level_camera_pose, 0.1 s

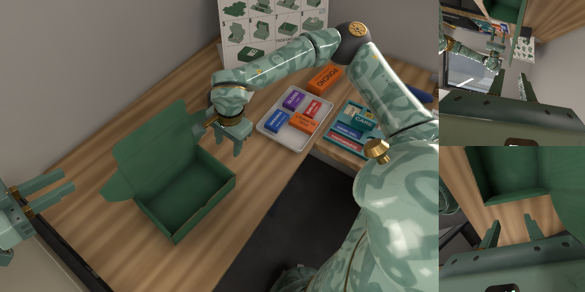R 9 606 419, -1 100 0, -75 -1 66, 51. L -301 443 231, 67 24 70, -73 1 69, 30. Base. Camera 724, -2 82 57, 100 2 0
R502651355499600500425499566051 L425611308567524570427501569030 B500500500

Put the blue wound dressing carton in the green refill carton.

R512652365500600500424500565071
